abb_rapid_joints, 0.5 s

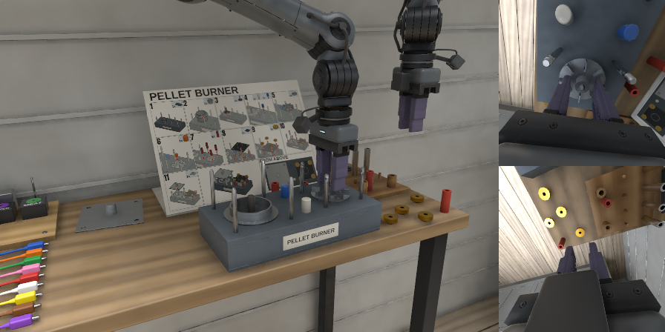R joints 57 77 -95 128 -64 -28 52, 260 -342 185, 0 0 -100, 99 -12 0, 25. L joints 63 -17 -117 78 -66 -21 100, 251 -130 93, 0 0 -100, 100 6 0, 36. Torso joints 665. Base. Camera -367 312 373, 88 -37 -31, -40 -92 -3
T_ROB_R: MoveAbsJ [57.2,76.8,-94.6,128.3,-64.0,-27.6,52.4], vmax, fine, tool0;
T_ROB_R: g_MoveTo 24.8;
T_ROB_L: MoveAbsJ [63.4,-16.5,-117.3,77.7,-66.0,-20.8,99.7], vmax, fine, tool0;
T_ROB_L: g_MoveTo 36.1;
Set_torso [665.3];
Set_base [0.0,0.0,0.0];

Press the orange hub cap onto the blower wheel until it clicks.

T_ROB_R: MoveAbsJ [57.7,59.7,-97.5,116.3,-63.4,-29.4,57.6], vmax, fine, tool0;
T_ROB_R: g_MoveTo 29.8;
T_ROB_L: MoveAbsJ [72.9,-6.9,-113.9,99.1,-71.1,-20.2,110.4], vmax, fine, tool0;
Set_torso [664.1];
Set_base [-0.1,0.0,0.0];
